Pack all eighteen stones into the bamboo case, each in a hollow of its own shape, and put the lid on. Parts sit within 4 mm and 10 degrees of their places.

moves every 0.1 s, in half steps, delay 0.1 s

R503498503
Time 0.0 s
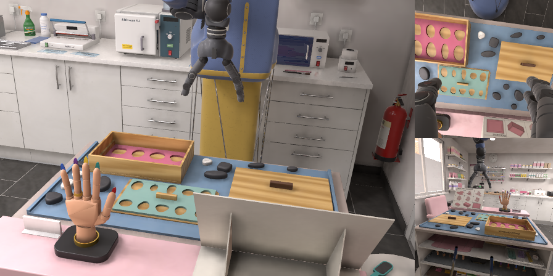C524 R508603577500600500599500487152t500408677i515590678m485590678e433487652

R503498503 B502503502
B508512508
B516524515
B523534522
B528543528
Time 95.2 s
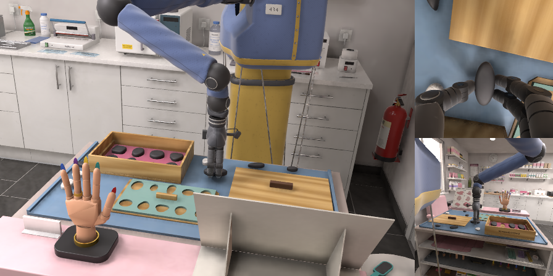C524 R513678590500600500499500400030t500474676i515527678m485526678e424544626

R462438507500468500500
R462446507500464500500
R462456507502462501500
R459462507502460501500
R456470504499460502500
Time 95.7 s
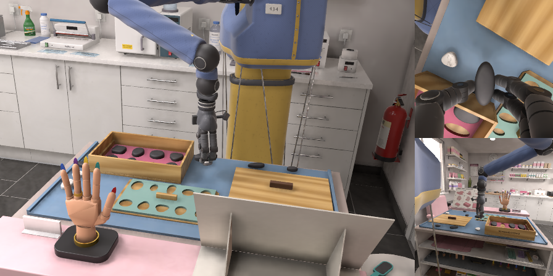C524 R502665591501600500533500405030t500474676i515527678m485526678e415536636

R452476506499462502500
R450482509502460501500
R448488510502460501500e469492544
R447492509500462500500e470490546
R447496509499462502500
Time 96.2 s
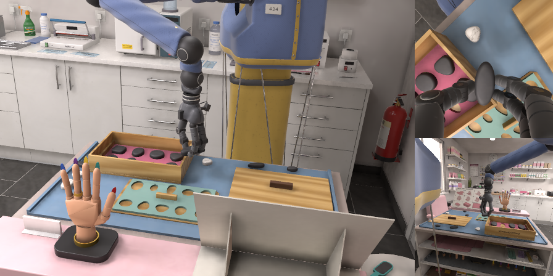C524 R488661593501600500565500424030t500474676i515527678m485526678e407533648

R447496506499462502500
R447498509502460501500
R447498509502460501500
R447498509499462502500
R448500508499462502500
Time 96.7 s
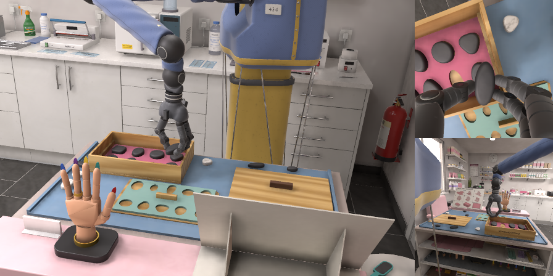C524 R473662594500600500588500452030t500474676i515527678m485526678e400533660

R447500509500462500500
R441502509500464500500e480500544
R438504510499468502500e482498545
R445502508499480502500
R461500508500490500500
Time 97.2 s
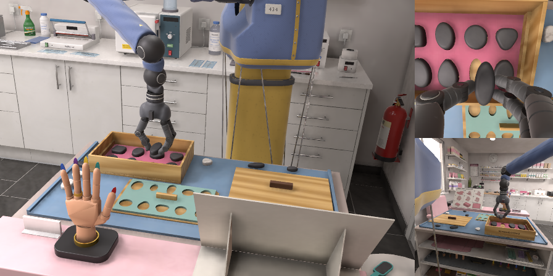C524 R457663596500600500598500480030t500474676i515527678m485526678e395533672

R480498504
hold
hold
hold
R502508501
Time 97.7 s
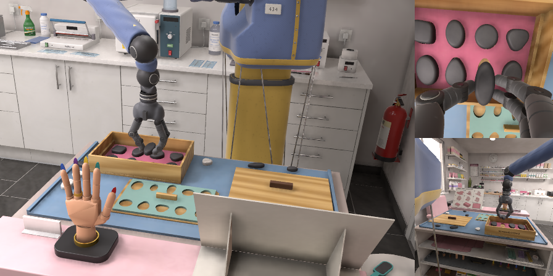C524 R455664597500600500598500482030t500474676i515527678m485526678e394533674

R502520501499502502500
R502538501
R502548501
R503550503
R503542503
